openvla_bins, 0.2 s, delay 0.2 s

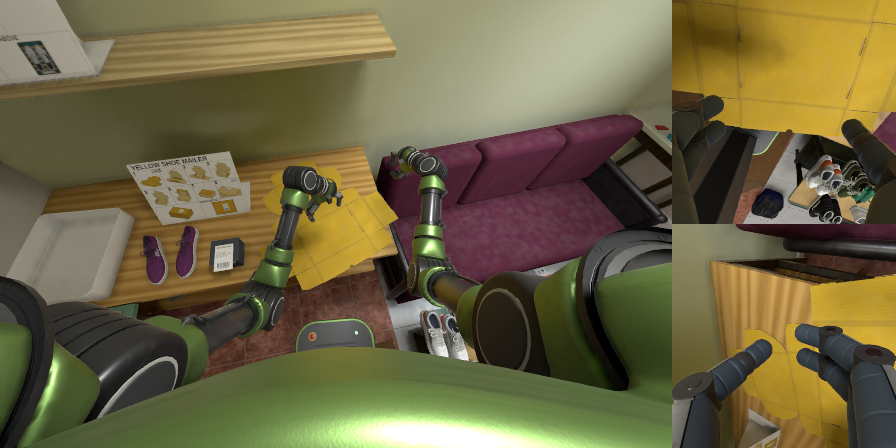R 237 -232 939, -20 2 98, 36 93 6, 19, tips 0 -19 145, 12 18 147, -12 18 147. L -41 -52 845, -2 46 89, 87 -44 24, 99, tips 0 59 146, 12 -57 147, -12 -57 147. Base. Camera 997, 0 -45 -89

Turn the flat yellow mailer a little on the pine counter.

128 136 144 128 128 128 38 128 128 128 128 128 128 128 128 128 128 136 144 128 128 128 199 128 128 128 128 128 128 128 128 128 128 128 128
